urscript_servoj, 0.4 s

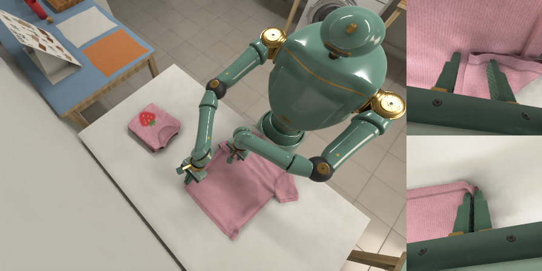R joints 86 14 -86 52 -142 69 27, 738 -135 21, 50 0 -86, 0 -100 0, 3. L joints 86 1 -89 79 -139 105 43, 480 -61 17, 0 -1 -100, -4 -100 1, 38. Torso joints 251. Base. Camera 807 65 948, -28 -31 -91, -70 71 -2
servoj([1.5082, 0.2402, -1.4952, 0.8990, -2.4825, 1.1999, 0.4677]) # right
rq_move(248) # right
servoj([1.5012, 0.0181, -1.5566, 1.3823, -2.4175, 1.8316, 0.7475]) # left
rq_move(167) # left
set_torso([0.251])
set_base([0.000, 0.000, 0.0000])

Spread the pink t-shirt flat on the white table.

rq_move(252) # right
servoj([1.5024, 0.0225, -1.5583, 1.3900, -2.4222, 1.8284, 0.7531]) # left
rq_move(181) # left
